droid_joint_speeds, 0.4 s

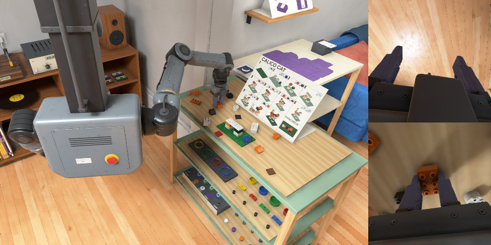R joints 111 10 119 73 64 29 -15, 500 -576 816, 0 0 -100, 34 -94 0, 30. L joints 19 -3 -8 82 0 -101 8, 534 176 602, 0 0 -100, 0 -100 0, 94. Torso joints 240. Base. Camera -819 -205 1755, 77 -11 -62, -12 -99 2

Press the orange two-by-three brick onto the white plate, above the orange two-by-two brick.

[0.25, -0.14, -0.30, 0.49, 0.13, -0.01, -0.43, 0.80, 0.00, 0.00, 0.00, 0.00, 0.00, 0.00, 0.00, 0.00, 0.000, 0.000, 0.000, 0.000]
